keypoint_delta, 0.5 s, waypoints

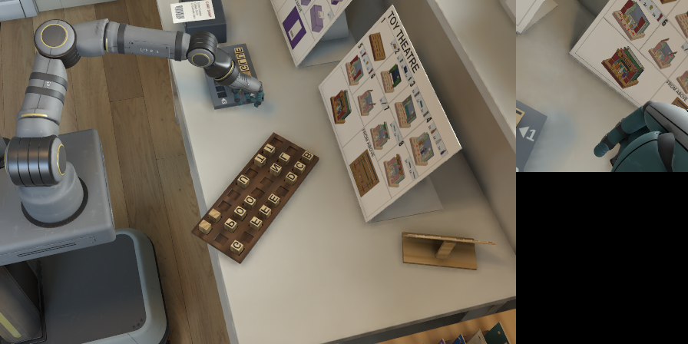R 13 1194 978, 0 100 1, 99 0 -10, 17, tips 12 19 104, 13 60 105, 5 36 61. Base. Camera 1255, 3 84 54, 100 -3 0

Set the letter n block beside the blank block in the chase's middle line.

R545502376500499513501499485t500500500i501500500m500500501 B500500500
